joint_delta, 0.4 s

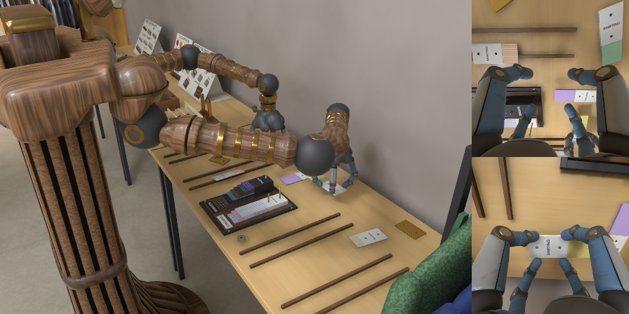R joints 44 82 -97 88 81 -82 -2, 756 -267 66, 1 0 -100, 69 73 0, 68, tips 0 -44 178, 45 -3 178, -2 44 178, -44 2 178. L joints 26 86 -96 100 85 -85 -63, 652 10 117, 0 0 -100, 75 67 0, 101, tips 0 60 179, 60 0 179, 0 -60 179, -60 0 179. Torso joints 342. Base. Camera -183 -1224 928, 42 76 -49, 86 -50 -4

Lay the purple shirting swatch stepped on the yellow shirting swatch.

R553539497671526485282485t500503499i494503498m502494498r506498498 L513499498472502503459501t500500500i500500500m500500500r500500500
